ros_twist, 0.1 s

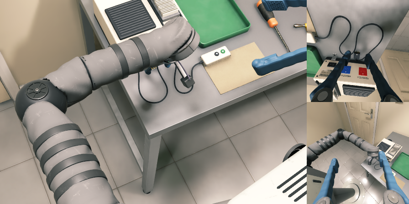R 343 -62 497, 38 72 -58, 88 -47 -2, 124. L 585 40 60, 34 5 -94, -16 99 0, 44. Camera -7 252 1059, 43 -15 -89, -25 -97 4

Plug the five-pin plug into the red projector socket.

right_twist: {linear: {x: 0.000, y: 0.000, z: 0.000}, angular: {x: 0.00, y: 0.00, z: 0.00}}
right_gripper: {position: 0.124}
left_twist: {linear: {x: 0.068, y: 0.013, z: -0.047}, angular: {x: -0.13, y: 0.56, z: 0.06}}
left_gripper: {position: 0.044}
